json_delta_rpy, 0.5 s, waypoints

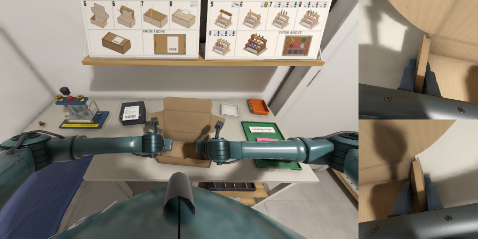R 443 -124 32, 59 -4 -80, -8 -100 -1, 23. L 462 80 23, 57 -3 -82, -11 -99 -5, 13. Base. Head 0 46. Camera 108 1 545, 70 0 -72, 0 -100 0

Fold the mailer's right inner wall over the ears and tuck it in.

{"right": {"position": {"x": 2.4, "y": -6.7, "z": 1.5}, "rotation": {"roll": -0.8, "pitch": -0.1, "yaw": -0.2}, "grip": 0.00}, "left": {"position": {"x": -0.7, "y": 1.5, "z": -9.5}, "rotation": {"roll": 0.3, "pitch": -0.9, "yaw": -0.3}}, "base": {"forward": -0.2, "left": -0.2, "turn_left": 0.0}, "head": {"pan": -0.1, "tilt": 0.0}}
